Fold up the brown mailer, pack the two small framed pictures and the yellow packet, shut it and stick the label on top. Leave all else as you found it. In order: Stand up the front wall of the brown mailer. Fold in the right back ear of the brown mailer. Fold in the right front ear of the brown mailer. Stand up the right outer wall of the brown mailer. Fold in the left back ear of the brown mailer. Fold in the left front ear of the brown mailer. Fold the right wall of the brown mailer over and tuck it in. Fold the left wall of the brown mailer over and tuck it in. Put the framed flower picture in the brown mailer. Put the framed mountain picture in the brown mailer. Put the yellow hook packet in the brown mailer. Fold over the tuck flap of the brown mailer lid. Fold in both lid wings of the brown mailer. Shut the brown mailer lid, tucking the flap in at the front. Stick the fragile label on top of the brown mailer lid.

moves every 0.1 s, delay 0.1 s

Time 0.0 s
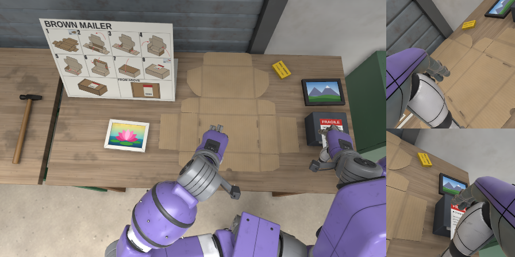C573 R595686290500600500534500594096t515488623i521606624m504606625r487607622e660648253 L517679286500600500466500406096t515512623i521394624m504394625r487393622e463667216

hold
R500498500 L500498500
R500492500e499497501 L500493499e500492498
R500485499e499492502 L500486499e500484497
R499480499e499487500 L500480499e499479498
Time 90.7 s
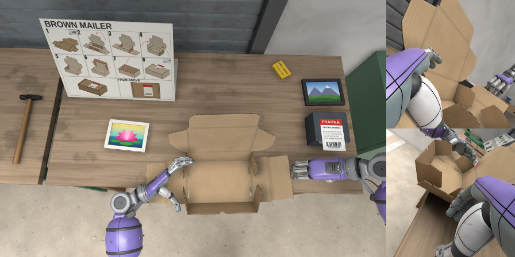C573 R592712274485599501401485507050t515514625i521579625m504579625r487580621e644672206 L498716265597518481476535410096t515536606i521370607m504370608r487369604e455717181

R480485500499500492500
R479482500499500490500
R478483500499500489500e489484515 Lr496503502
R477484500499500488500
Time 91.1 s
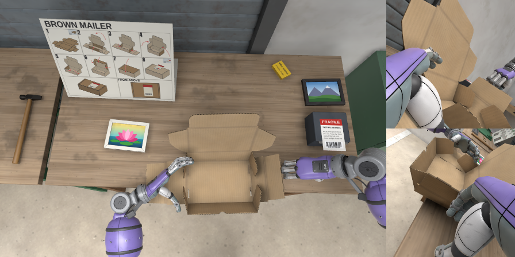C573 R584707273497600500400497507050t515514625i521579625m504579625r487580621e640669210 L498716265597518481476535410096t515536606i521370607m504370608r487369604e455717181

R476485499499500486500
R475487499499500486500m499501500
R475489500499500487500
R474491500499500488500
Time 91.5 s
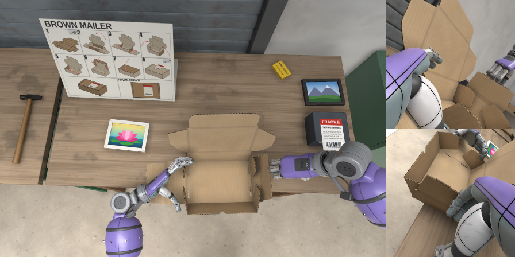C573 R574700273517598498402518507050t515514625i521579625m504579625r487580621e633662218 L498716265597518481476535410096t515536606i521370607m504370608r487369604e455717181

R475493500499500490500 L501504500
R484497500500500494500 L501506495497499499500
Rm501501500 L502508490497498499500
R500500500 L505509490496495499500
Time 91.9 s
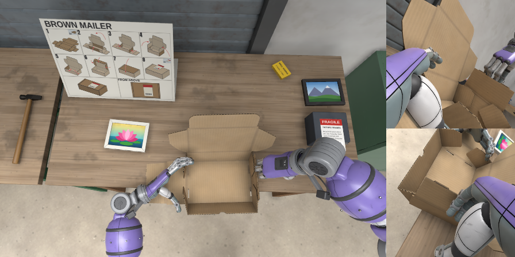C573 R565697273531595497405532507050t515514625i521579625m503579625r487580621e623658225 L498716265597517481476535410096t515536606i521370607m504370608r488369604e455717180

L508510492495491498500
L511510494495487497500r493503503
L512509496495485497500
L508508499495491497500
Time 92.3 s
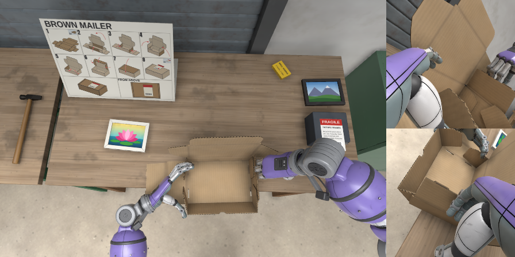C573 R565697273531595498405531507050t515514625i521579625m504580625r487580621e623658225 L502718261599515494489535407096t515536606i521370607m504369608r492368603e458722169

L504507500495497498500r491505504
L501507500r490506504
L501507500
Lr489506504
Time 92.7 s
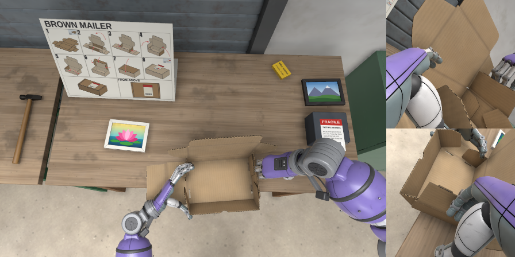C573 R565697273531595498405531507050t515514625i521579625m504579625r487580621e623658225 L503718261599514502497535406096t515537606i521370607m505369608r492368603e460724165

Lt501500501
Lr488506504
R499500500
Lr487506504
Lt500499500r487506504
Lr486506504
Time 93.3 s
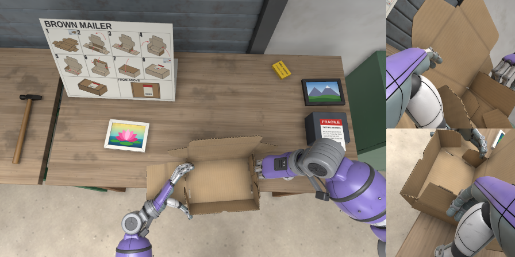C573 R565697273531595498405531507050t515514625i521579625m504579625r487580621e623658225 L503718261599514502497536407096t515537607i521370607m504370608r491369604e460724165

Lr485506504
Lt501495505i500506505m500506505r494507507
L500507502t501489509i500511509m500511509r497512510
L500507503t501488510i500512510m500512510r497512510
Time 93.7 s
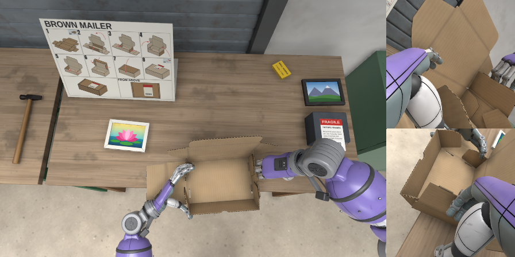C573 R565697273531595498405531507050t515514625i521579625m504579625r487580621e623658225 L503718261599514502497536407096t515535608i521373610m504372610r491369605e460724165

Rm499500500 L500506503t500489508i500512509m499512509r495514510
L500506502i500509506m499511508r494514510
L500506503t500497502i500502500m498500499r494509506
L500506503t500502498r494508505
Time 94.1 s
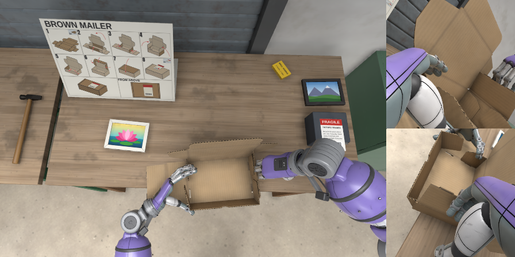C573 R565697273531595498405531507049t515514625i521579625m503579625r487580621e623658225 L502717262599513502497535406096t515525616i521387620m506386622r494378613e460723166

Rm500501500 L500506503495501499500t500497501i500502501m498500499r494512507
Rm501501500 L499505503t500496501i500504502r494510506
L499505503t500494502r494511506
L499506503t500494503i500505502m498503502r494510505
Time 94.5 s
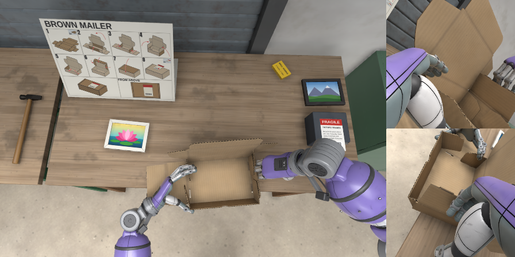C573 R565697273531595498405531507049t515514625i521579625m504579625r487580621e623658225 L502717263599513501497535406096t515523616i521389621m506386620r494382616e460723167

L499506503t500494503i500504502m498503501r494510505
L498505504t500493503i500504502m498503501
L498505504495501499500t500491503i500504502m498503501r494509505
L499505504t500491503i500505502m498503502r494509504
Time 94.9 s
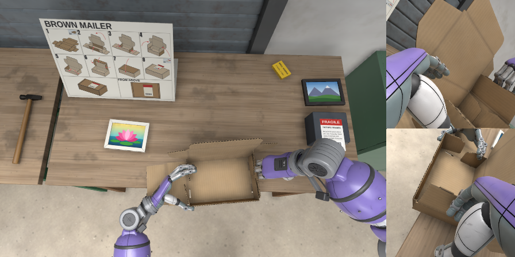C573 R565697273531595498405531507050t515514625i521579625m504579625r487580621e623658225 L501716264599513501497535406096t515518619i521394623m506390622r494386618e459723168

L499505504t500491503i500505502m498503502r494509503
Lt500487504i500509503m498507503r494511503
Lt500486504i500508503m499507503r494511502
Lm499506502r494510502
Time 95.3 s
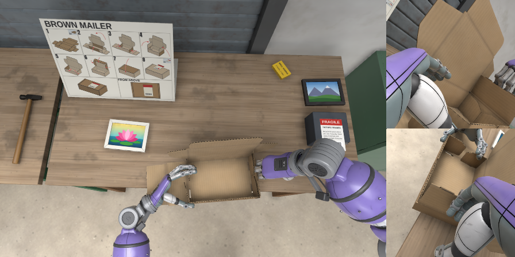C573 R565697272531595498405531507050t515514625i521579625m504579625r487580621e623658225 L501716265599513501496534406096t515513621i521402626m506395624r494391619e459722170

Lt500490503i500502501r494511502
Lt500494502i500498500
Lt500496501i500497499m498500500
R499501502499499500500t500503500i500497500m500497500r500497500 Lt500497501i500496499m498499500
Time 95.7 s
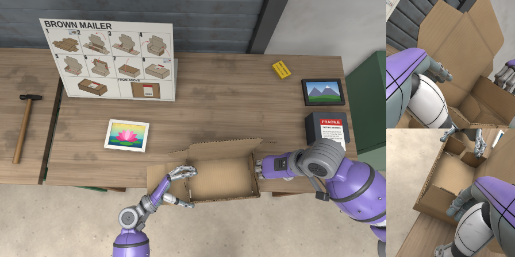C573 R565697272531595498405531507050t515514625i521579625m504579625r487580621e623658225 L501716265599513501496534406096t515514622i521403627m506399626r493395619e459722170

R496501506499496500500t500505499m500499500r500496500 Lt500498501
R492502510500495500500t501516497i500491499m500496499 Li500495499m498498500
R488503508500497500500t502527493i500485497m500493498 L500507502t500499500
R486504504500498500500t502524494i500486497m500493498 Li500498499
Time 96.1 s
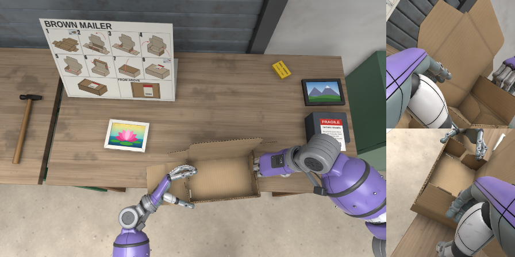C573 R563697275531595499405531502034t515524623i521573625m504575624r488576622e620658226 L501716265599513501496534406096t515515622i521400626m506398626r493395619e459722170

R486506501t499489502i500505501m500503501 Lt500499500
R486507500m499507503
R485510500500500503500m499509503 Li500499500
R485513500500500507500m499507502e501507499 Li500499500
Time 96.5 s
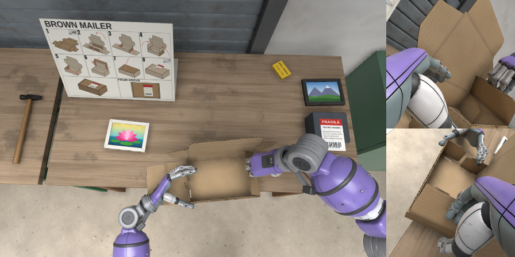C573 R557699275530595499405530501035t515523624i521573625m504573625r488576622e616659228 L501716265599512501496534406096t515515621i521399625m506397626r493395619e459722170

R489517500500500514500m500507501
R493519500500499521500
R497522501500498525500
R498523501500498523500
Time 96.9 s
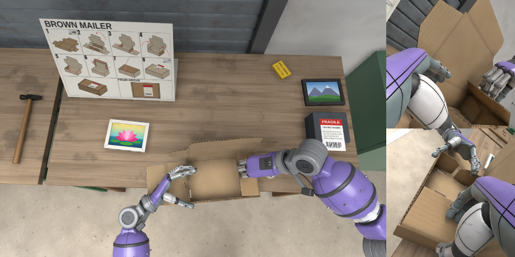C573 R551706275506600499400506500041t515518624i521574625m504576626r488576622e620666225 L501716265599513501496534406096t515515621i521398625m506397626r493395619e459723170

R497524501500499516500i500502500
R496524501500499507500
R496524501500499496500
R496521500500500489500m500501500
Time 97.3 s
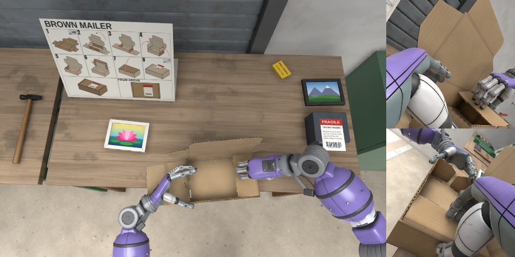C573 R549716275487599500401487498045t514517624i521576625m504579626r488576622e623677220 L501716265599513501496534406096t515515621i521398625m506397626r493395619e459723170

R498514500t501505500i500498500m500498499r500496500 Lt500499500
R499505501500500497500t501509499i500496500m500496499
Rt501510499m500496499r500499500
Rt501511499i500497500r500499500
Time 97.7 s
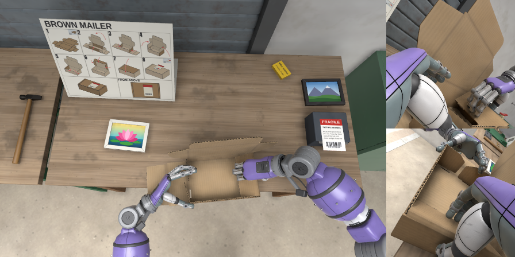C573 R549720274497600500400497498043t515517624i521574625m504577625r487574622e621677222 L501716265599513501496534406096t516516621i521398625m506397626r493395619e459723170

Rt501512498i500496499m500497499r500498500
R500501501t501513498i500495499
R500503501502500500500t501514498i500494499m500497500
R499505502504500500500t501514498m500497500r500497499
